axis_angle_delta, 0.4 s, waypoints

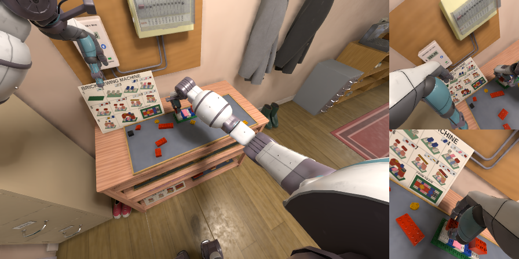R 824 -142 870, 0 1 -100, 99 11 0, 25, tips 22 35 153, 33 81 154, 10 81 154. L 688 128 1249, 0 0 -100, -100 0 0, 119, tips 22 14 152, 30 -130 154, 6 -130 154. Camera 150 -26 1497, 59 -21 -78, -33 -94 0

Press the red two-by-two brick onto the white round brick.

right position: 0.3 -0.4 -0.9; rotation: -0.45 -0.89 0.03 0.4; gripper: 1.0; thumb: 0.4 3.4 -1.2; index: -0.2 -1.8 -0.6; middle: -0.2 -1.7 -0.7
left position: 0.0 0.1 0.0
